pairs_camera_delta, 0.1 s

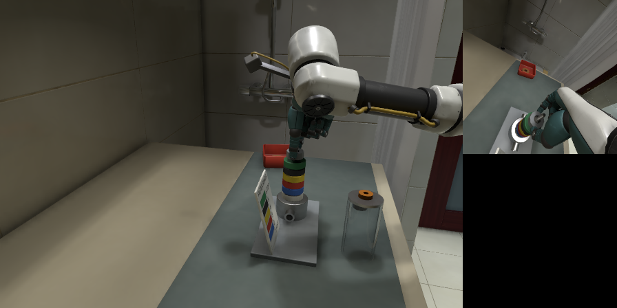R 131 -10 685, -10 90 41, 41 -34 85, 18, tips 14 24 124, 15 68 125, 6 45 63, -10 42 56, -22 41 51. Base. Camera 410, -1 -93 -37

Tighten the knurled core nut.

position x=+0 y=-1 z=-1 rotation rx=-0.3 ry=+0.2 rz=-0.5 grip=-15 thumb thumb_x=+2 thumb_y=+10 thumb_z=-2 index index_x=+1 index_y=-10 index_z=-2 middle middle_x=+0 middle_y=+0 middle_z=+0 ring ring_x=+0 ring_y=+0 ring_z=+0 little little_x=+0 little_y=+0 little_z=+0 | base forward=+0 left=+0 turn_left=+0.0
